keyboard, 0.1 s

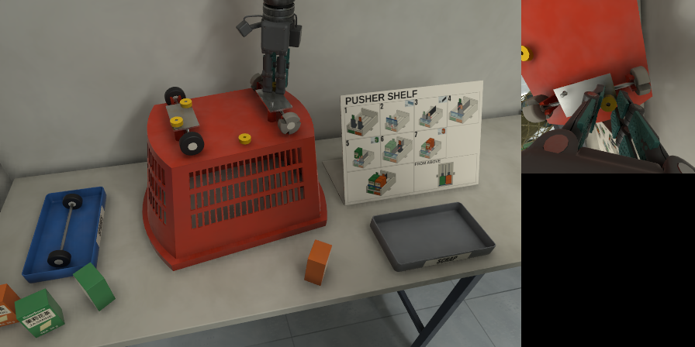R 38 409 750, 0 100 0, 22 0 97, 22. Base. Camera 746, 1 68 73, 100 -1 0

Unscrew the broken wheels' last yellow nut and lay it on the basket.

> q12 x6
